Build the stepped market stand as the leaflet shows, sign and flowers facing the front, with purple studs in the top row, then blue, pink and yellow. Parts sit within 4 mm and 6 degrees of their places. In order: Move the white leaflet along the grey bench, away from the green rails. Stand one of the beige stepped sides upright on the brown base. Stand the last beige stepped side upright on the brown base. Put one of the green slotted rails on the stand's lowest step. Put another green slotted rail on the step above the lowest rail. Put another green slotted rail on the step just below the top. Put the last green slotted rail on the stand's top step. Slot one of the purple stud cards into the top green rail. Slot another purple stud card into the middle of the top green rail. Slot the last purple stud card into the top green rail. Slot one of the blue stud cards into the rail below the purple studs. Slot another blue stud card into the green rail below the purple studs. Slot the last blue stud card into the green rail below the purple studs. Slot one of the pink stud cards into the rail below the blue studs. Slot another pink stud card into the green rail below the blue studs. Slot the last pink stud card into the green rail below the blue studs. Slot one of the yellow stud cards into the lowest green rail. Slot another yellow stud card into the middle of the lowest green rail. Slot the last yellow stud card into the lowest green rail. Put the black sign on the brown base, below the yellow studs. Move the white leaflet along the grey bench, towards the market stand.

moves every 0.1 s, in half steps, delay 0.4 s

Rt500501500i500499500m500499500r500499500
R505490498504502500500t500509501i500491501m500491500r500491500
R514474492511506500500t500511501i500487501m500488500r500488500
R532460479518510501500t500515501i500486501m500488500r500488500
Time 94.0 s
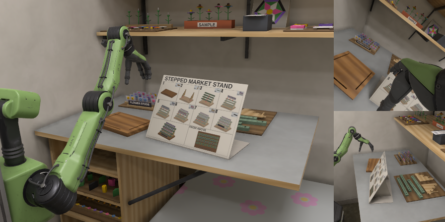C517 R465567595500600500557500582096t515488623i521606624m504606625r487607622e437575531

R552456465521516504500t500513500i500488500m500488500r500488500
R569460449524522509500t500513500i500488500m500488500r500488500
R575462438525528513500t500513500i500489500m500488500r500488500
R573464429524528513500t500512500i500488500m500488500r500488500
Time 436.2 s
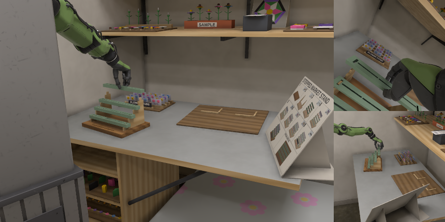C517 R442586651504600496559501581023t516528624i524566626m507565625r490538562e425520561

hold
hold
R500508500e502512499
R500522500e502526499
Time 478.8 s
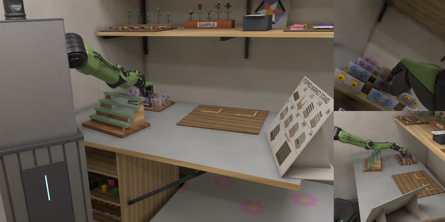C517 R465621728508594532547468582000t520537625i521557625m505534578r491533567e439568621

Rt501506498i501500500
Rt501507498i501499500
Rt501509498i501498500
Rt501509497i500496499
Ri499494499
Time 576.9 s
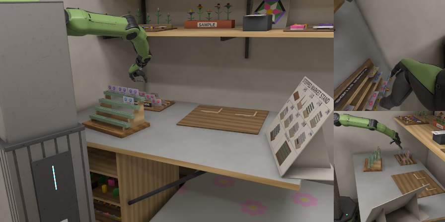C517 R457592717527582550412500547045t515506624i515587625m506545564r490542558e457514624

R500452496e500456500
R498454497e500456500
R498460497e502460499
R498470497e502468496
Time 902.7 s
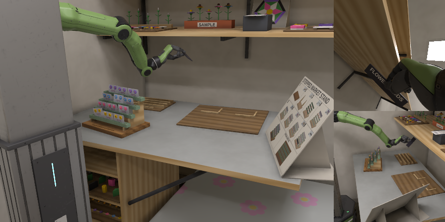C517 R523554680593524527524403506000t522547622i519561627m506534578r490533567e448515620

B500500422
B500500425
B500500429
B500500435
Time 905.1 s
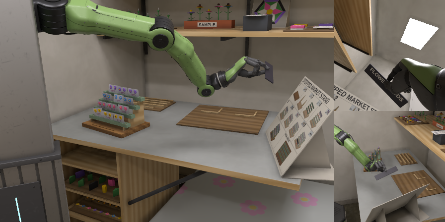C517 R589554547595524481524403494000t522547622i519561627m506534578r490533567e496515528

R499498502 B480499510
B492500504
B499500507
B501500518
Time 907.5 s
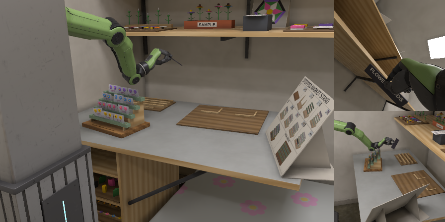C517 R502554648583524550521403512000t522547622i519561627m506534578r490533567e447515570

R486508491498500498500
R472520481495498497500
R453534479489496498500
R434546479484494501500
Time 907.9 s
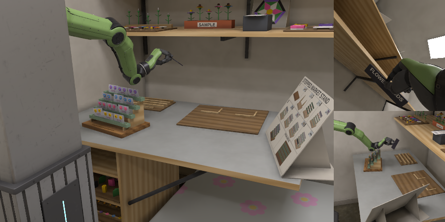C517 R503554648583524549521403512000t522547622i519561627m506534578r490533567e447515570

R414550479480492504500
R398548480478490502500
R390538481478488502500
R386530482478486500500
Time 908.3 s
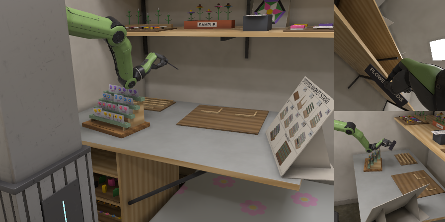C517 R495559644583526550520404518000t522547622i519561627m506534578r490533567e448514570

R384522481477484498500
R383514479477484498500
R383506479479484498500
R383502479479482496500
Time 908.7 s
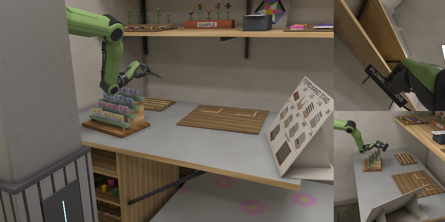C517 R472569640578536551519408535000t522547622i519561627m506534578r490533567e445512572

R381498477477478497500
R385500474475478499500
R391512473473478506500
R403528475469480517500
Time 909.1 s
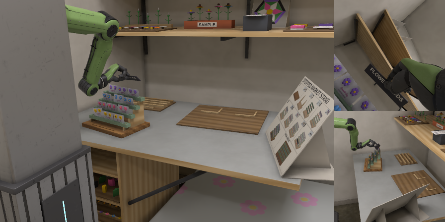C517 R447572635572543554512415551000t522547622i519561627m506534578r490533567e440509576

R439558482469488529500
R475584487471496540500
R501600485475504548500
R513604481479510547500
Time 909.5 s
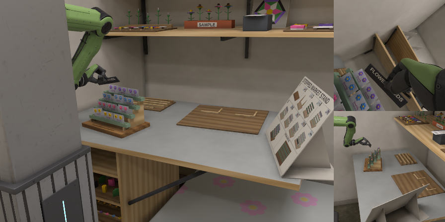C517 R422574629562555555504427569000t522547622i519561627m506534578r490533567e434505581

R516596478482512542500
R516584476487512537500
R512564477489510529500
R507544482493508518500
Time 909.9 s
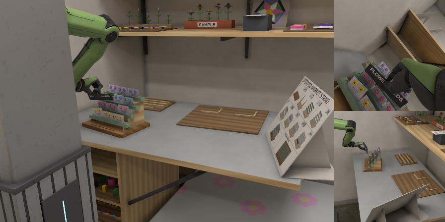C517 R417594625541581542523446581000t522547622i519561627m506534578r490533567e440513576

R504522491496504509500
hold
R500500500
hold
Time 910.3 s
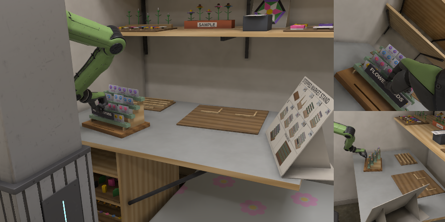C517 R419610620522592531541462583000t522547622i519561627m506534578r490533567e447523567

hold
R500510500e500510500
R500524500e500526500
R500536498e500536500
R500534498e500534502
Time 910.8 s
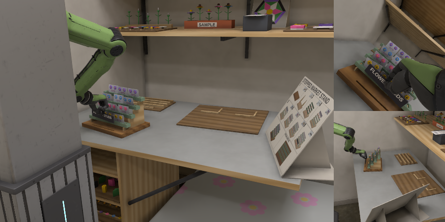C517 R420612620520593530543464583000t522547622i519561627m506534578r490533567e448525565

R498522500e500524502
hold
hold
hold
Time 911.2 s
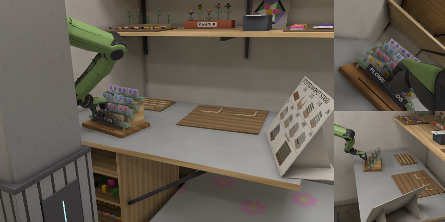C517 R420617620520593530543464583000t522547622i519561627m506534578r490533567e448529565

hold
R500500498500498502500
R497500496498496502500
R497498496
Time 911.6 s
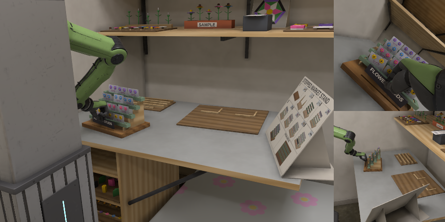C517 R419620620520593530543464583000t522547622i519561627m506534578r490533567e448532565

hold
hold
hold
R500504500
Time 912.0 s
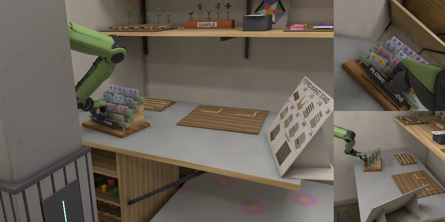C517 R419620619519594530542465584000t522547622i519561627m506534578r490533567e448531566

R500508500498500500500
R500508500498500502500
R500506500498500502500
R500504498
R497502496
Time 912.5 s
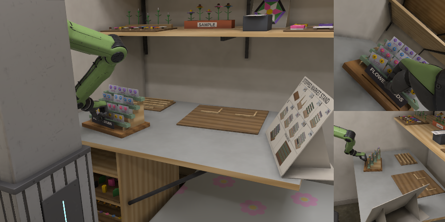C517 R419620619519594529541465584000t522547622i519561627m506534578r490533567e448531566

R495502497
R497502496
R502502498500500500500
R505502497
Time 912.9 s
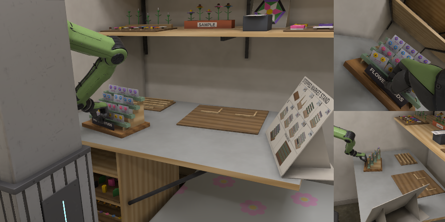C517 R419622619518594528542467585000t522547622i519561627m506534578r490533567e449532565

R504504499497500496500
R498506500496498493500
R498506500497500495500
R498504502499500496500
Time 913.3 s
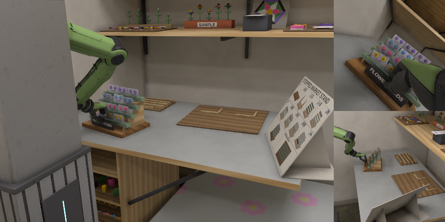C517 R419622619518594528542467585000t522547622i519561627m506534578r490533567e449533565

R498502502
R498500500
hold
hold
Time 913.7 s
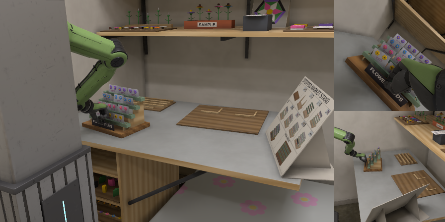C517 R419623618521594526541468586000t522547622i519561627m506534578r490533567e449535563

R498502500
R498510500e500512500
R500516500e500516500
R498512500500500500500
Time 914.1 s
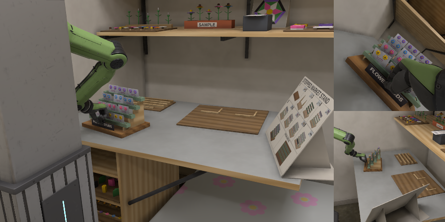C517 R419623619522594525540468586000t522547622i519561627m506534578r490533567e449536563

hold
hold
hold
Rt501494502i502500499
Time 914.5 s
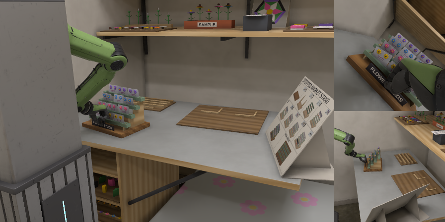C517 R419625619522594526540467585000t522547622i519561627m506534578r490533567e449538563

Rt501481504i503502499
R500500500t502477505i503503500
Rt501480503i502500499
Rt500488502i500498500
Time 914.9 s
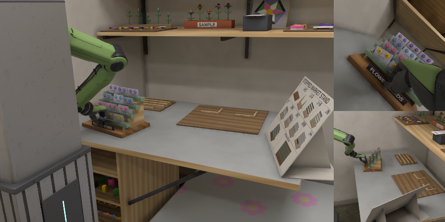C517 R419626619522594525540468586000t522547622i519561627m506534578r490533567e449539563

Rt498505499i499497499
Rt497511498
Rt498511498
Ri499498500
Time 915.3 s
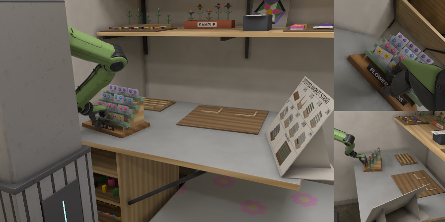C517 R419626619522594525540468586006t523527626i522563626m506534578r490533567e449539563

Ri499497500
Rt500503500i499495500
Rt500505500i499495500
Rt499507499i499495499
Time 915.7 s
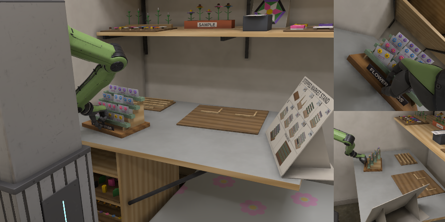C517 R419626619522594525540468586000t521533625i522561625m506534578r490533567e449539563

R502498502t500508498i500496498
R503496504502500500500t499508497i501501499
R502490502t499506498i502503500
R502484502504498497500t498505498i502503500
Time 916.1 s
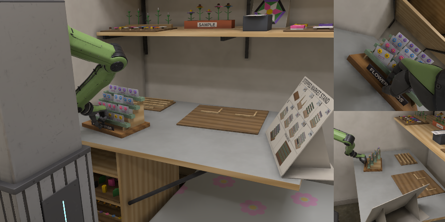C517 R419626619522594525540468586000t521535625i520559626m506534578r490533567e449539563

R500478498505498497500t500500499i501501500
R497474496506498499500t500497501i499499500
Rt501496501i499498500
R500494498502500500500t500497501
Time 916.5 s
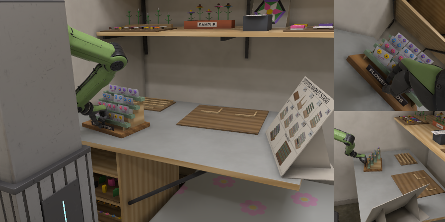C517 R419625619522594526540467585000t520539624i521560626m506534578r490533567e448538564

hold
R500500500
Rt500501501i500497500
Rt500501500
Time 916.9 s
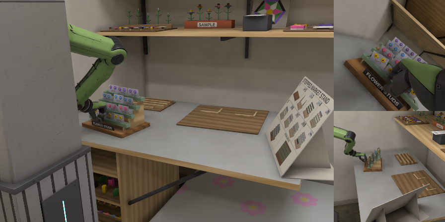C517 R419621619523593530539463585000t520538624i521561626m506534578r490533567e448533567

hold
hold
hold
hold
hold
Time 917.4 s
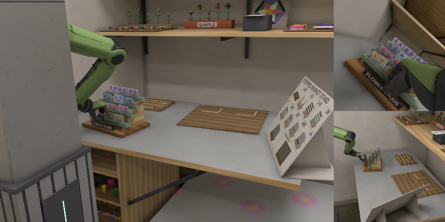C517 R419620619523593530539463584000t520537625i521558626m506534578r490533567e448533566

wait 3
R489486494502500498500
R471476488504500497500
R445488489496500501500
R428506496491500504500
R435508523490500502500
R455500548495502497500
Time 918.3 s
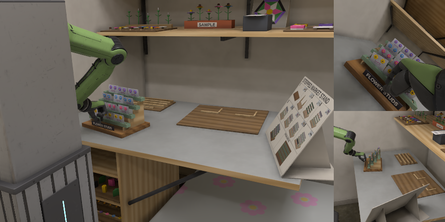C517 R417619618524592531538462584000t520537625i521557626m506534578r490533567e448533567

R482492551501504494500
R502488540503504493500
R508490521
R503494505502500500500
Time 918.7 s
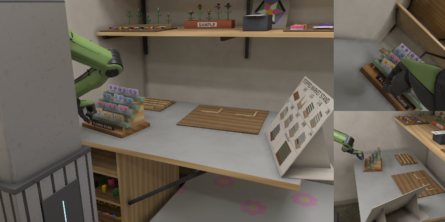C517 R404619620523594526539467586000t520537625i521557626m506534578r490533567e445544563

R502498500
hold
R500498500
R500490500e500490500
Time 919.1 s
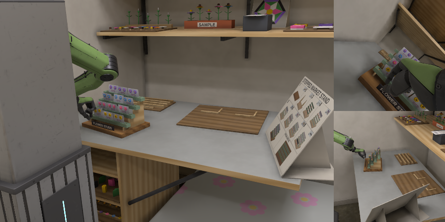C517 R403617627527593526540464585000t520537625i521557626m506534578r490533567e440548564

R500474500e500474500
R500458500e500460502
R502448498e500452502
R502446498e501450504
R500450500e500454502
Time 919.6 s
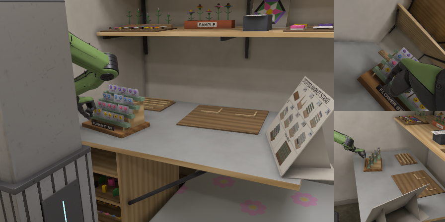C517 R403616627527593526540464584000t520537625i521557626m506534578r490533567e440547564

R500460502e500460498
R500478500e500474498
hold
hold
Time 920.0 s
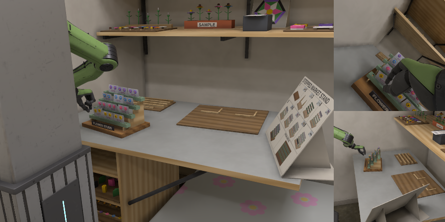C517 R404606627528592527540464584000t520537625i521557626m506534578r490533567e441537565

R500500500
hold
hold
R491512516496504503500
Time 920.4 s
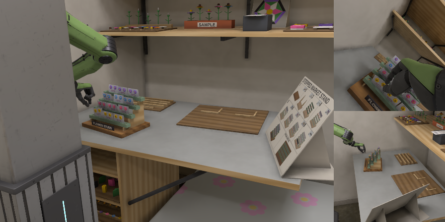C517 R404601627527593526540464585000t520537625i521557626m506534578r490533567e440531564

R483522536495510505500
R490522553489514498500
R506514560485516487500
R528502547486514482500
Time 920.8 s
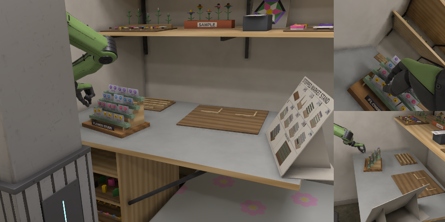C517 R403601628527593526540464584000t520537625i521557626m506534578r490533567e440531564

R544496528490510482500
R539502512493506487500
R521510502497502496500
R506510499
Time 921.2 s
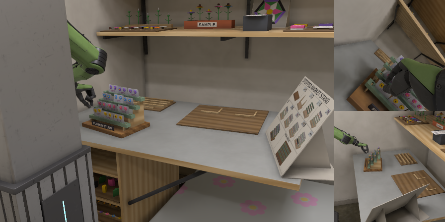C517 R403605639533593514548470583000t520537625i521557626m506534578r490533567e429541564

hold
R500500500500500500500
R500498500
hold
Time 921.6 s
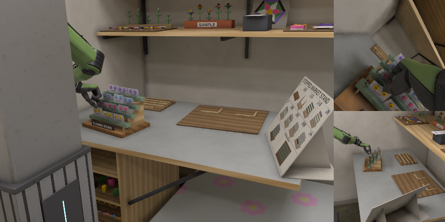C517 R410607641540591509549471582000t520537625i521557626m506534578r490533567e426542566

R495500497
R495504495
R497510495498502502500
R501514496498502502500
R502516498498500502500
